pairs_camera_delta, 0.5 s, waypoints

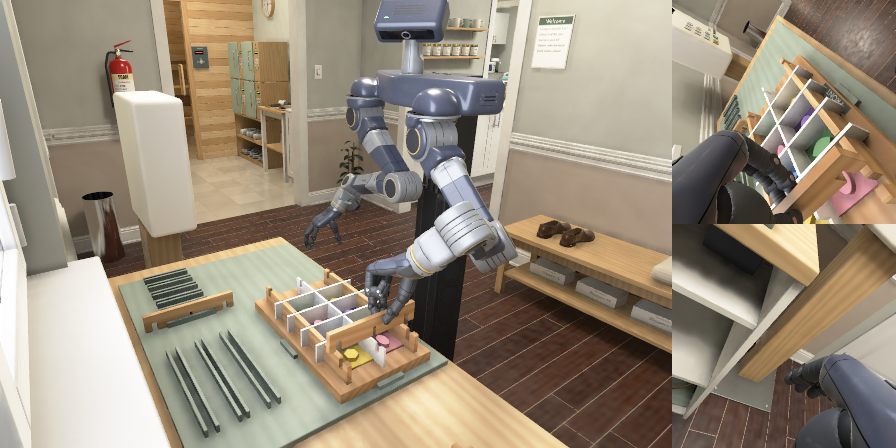R -42 72 1596, 0 93 37, -94 12 -31, 96, tips 15 -12 123, 21 106 124, 4 106 125, -13 107 122, -28 104 102. L 88 168 818, -28 94 19, 55 32 -77, 6, tips 15 -35 125, 24 -56 126, 7 -56 125, -9 -40 60, -20 -38 54. Base. Camera 1448, 1 -93 -37

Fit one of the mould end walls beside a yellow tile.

R: position x=+0 y=+0 z=+0 thumb thumb_x=+0 thumb_y=+0 thumb_z=+0 | L: position x=+12 y=+10 z=-2 rotation rx=-0.1 ry=+0.2 rz=-0.3 grip=-6 thumb thumb_x=+1 thumb_y=-8 thumb_z=-2 index index_x=-1 index_y=+5 index_z=-2 middle middle_x=+0 middle_y=+4 middle_z=-2 ring ring_x=+0 ring_y=+0 ring_z=+0 little little_x=+1 little_y=+0 little_z=+0 | base forward=+0 left=+0 turn_left=+0.0
